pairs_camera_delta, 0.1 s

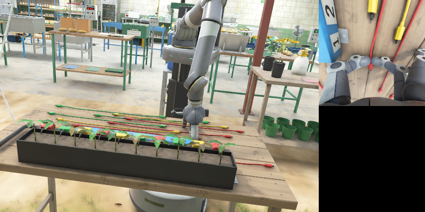R 155 155 1282, 0 91 42, 0 -42 91, 0, tips 0 -16 156, 30 119 162, 0 8 159, -30 119 162. Base. Camera 572, 9 -94 -34

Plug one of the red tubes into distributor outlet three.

position x=+0 y=-3 z=+0 rotation rx=+0.4 ry=+0.2 rz=+0.0 thumb thumb_x=+0 thumb_y=+8 thumb_z=-3 index index_x=+0 index_y=-8 index_z=+6 middle middle_x=+0 middle_y=-11 middle_z=-6 ring ring_x=+0 ring_y=-8 ring_z=+6 | base forward=+0 left=+0 turn_left=+0.0
